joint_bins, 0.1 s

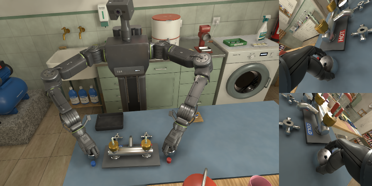R joints 83 47 -101 85 91 -36 -8, 596 -188 20, 0 0 -100, 72 69 0, 50, tips 13 6 104, 20 69 105, 5 69 105, -8 35 47, -19 35 42. L joints 95 43 -120 82 109 -28 -18, 603 191 21, 0 0 -100, -70 72 0, 50, tips 13 -7 104, 20 -70 106, 5 -71 106, -9 -36 47, -18 -35 43. Torso joints 678. Base. Camera 1136 67 735, -82 -1 -57, 3 100 -6

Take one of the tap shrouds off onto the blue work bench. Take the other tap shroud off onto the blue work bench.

128 128 128 128 128 127 128 166 128 127 128 128 129 128 128 129 128 128 128 128 128 128 128 128 128 128 128 128 127 128 166 128 129 128 128 127 128 128 127 128 128 128 128 128 128 128 128 128 128 128
